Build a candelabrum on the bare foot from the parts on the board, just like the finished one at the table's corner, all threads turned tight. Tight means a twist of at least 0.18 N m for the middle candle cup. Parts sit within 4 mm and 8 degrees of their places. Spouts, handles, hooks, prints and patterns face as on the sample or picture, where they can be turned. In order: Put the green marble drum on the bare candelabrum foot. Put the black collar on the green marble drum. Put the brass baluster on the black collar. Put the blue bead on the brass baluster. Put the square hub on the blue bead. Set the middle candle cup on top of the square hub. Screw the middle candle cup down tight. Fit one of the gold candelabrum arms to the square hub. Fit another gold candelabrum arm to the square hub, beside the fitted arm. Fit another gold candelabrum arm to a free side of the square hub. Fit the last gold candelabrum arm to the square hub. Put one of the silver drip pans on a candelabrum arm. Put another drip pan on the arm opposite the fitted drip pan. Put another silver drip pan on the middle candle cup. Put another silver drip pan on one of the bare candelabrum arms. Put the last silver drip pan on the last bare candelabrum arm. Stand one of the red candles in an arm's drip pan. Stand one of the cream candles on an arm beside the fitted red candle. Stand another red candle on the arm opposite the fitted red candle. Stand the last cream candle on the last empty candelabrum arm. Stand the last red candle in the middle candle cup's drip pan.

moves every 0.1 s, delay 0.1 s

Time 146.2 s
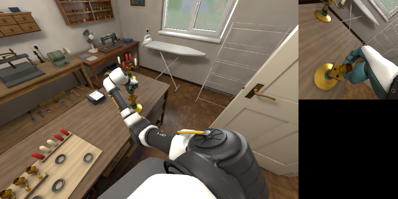C546 R463620394500600501543499590021t513529624i524562625m505566625r490542558l478541553e487609309 E463546

R499505498499510500500t512536484
hold
Rt513537483i496483493m501479491r500501499l500501499
Rt513538482i496482493r499501498
Rt511533486i497485494m501482492
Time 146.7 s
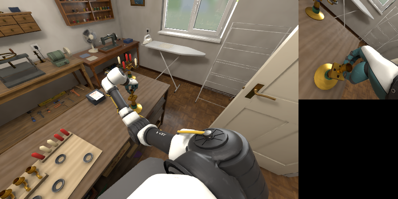C546 R464620394500600502550499586020t513529624i525562625m505566625r490543557l478542552e486608309 E463546

R498503499498493500500t505514496i498493498m500492497r500499500
R497499499498484500500t499499500i500501500m499501500r501499501l500499501
R497498499499484500500t499497500i500503500m499503500
R498498499t499495500i500505500m499505500
R499489499t500492500i500509500m500508500r500500503l501499502
